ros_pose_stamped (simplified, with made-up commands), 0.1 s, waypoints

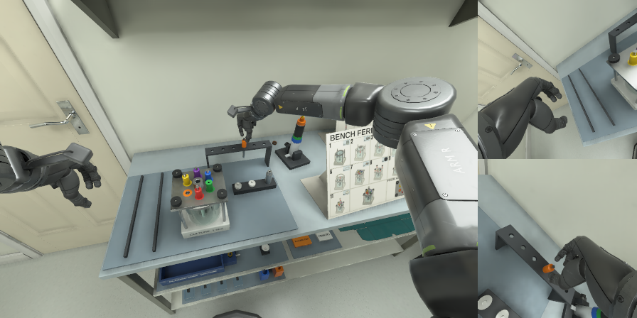R 656 -170 976, 0 -1 -100, 97 23 0, 15, tips 15 25 124, 15 68 126, 6 43 74, -10 40 66, -21 39 60. L 415 253 1056, 0 0 -100, -100 -8 -1, 40, tips 15 -19 124, 24 -74 126, 6 -74 125, -10 -40 66, -21 -39 59. Base. Head -13 41. Camera 89 -17 1405, 71 -16 -68, -22 -98 1
right_pose: {position: {x: 0.6559, y: -0.1699, z: 0.9761}, orientation: {x: 0.621, y: 0.784, z: -0.002, w: 0.002}}
right_gripper: {position: 0.0152}
right_thumb: {thumb_x: 0.0152, thumb_y: 0.0254, thumb_z: 0.1243}
right_index: {index_x: 0.0152, index_y: 0.0680, index_z: 0.1256}
right_middle: {middle_x: 0.0058, middle_y: 0.0432, middle_z: 0.0739}
right_ring: {ring_x: -0.0095, ring_y: 0.0401, ring_z: 0.0658}
right_little: {little_x: -0.0214, little_y: 0.0393, little_z: 0.0596}
left_pose: {position: {x: 0.4153, y: 0.2532, z: 1.0557}, orientation: {x: -0.735, y: 0.678, z: 0.000, w: 0.003}}
left_gripper: {position: 0.0398}
left_thumb: {thumb_x: 0.0146, thumb_y: -0.0194, thumb_z: 0.1240}
left_index: {index_x: 0.0235, index_y: -0.0741, index_z: 0.1256}
left_middle: {middle_x: 0.0063, middle_y: -0.0743, middle_z: 0.1254}
left_ring: {ring_x: -0.0102, ring_y: -0.0400, ring_z: 0.0659}
left_little: {little_x: -0.0210, little_y: -0.0393, little_z: 0.0593}
base: {forward: 0.0000, left: 0.0000, turn_left: 0.000}
head: {pan: -0.220, tilt: 0.721}

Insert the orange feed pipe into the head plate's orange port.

right_pose: {position: {x: 0.6564, y: -0.1697, z: 0.9563}, orientation: {x: 0.621, y: 0.784, z: -0.002, w: 0.003}}
right_gripper: {position: 0.0140}
right_thumb: {thumb_x: 0.0151, thumb_y: 0.0252, thumb_z: 0.1243}
right_index: {index_x: 0.0147, index_y: 0.0674, index_z: 0.1255}
right_middle: {middle_x: 0.0057, middle_y: 0.0435, middle_z: 0.0741}
right_ring: {ring_x: -0.0095, ring_y: 0.0392, ring_z: 0.0652}
right_little: {little_x: -0.0212, little_y: 0.0393, little_z: 0.0596}
left_pose: {position: {x: 0.4150, y: 0.2539, z: 1.0556}, orientation: {x: -0.735, y: 0.678, z: 0.000, w: 0.003}}
left_gripper: {position: 0.0397}
left_thumb: {thumb_x: 0.0147, thumb_y: -0.0191, thumb_z: 0.1240}
left_middle: {middle_x: 0.0063, middle_y: -0.0743, middle_z: 0.1253}
left_ring: {ring_x: -0.0103, ring_y: -0.0407, ring_z: 0.0645}
left_little: {little_x: -0.0215, little_y: -0.0394, little_z: 0.0583}
base: {forward: 0.0001, left: 0.0001, turn_left: 0.000}
head: {pan: -0.217, tilt: 0.721}
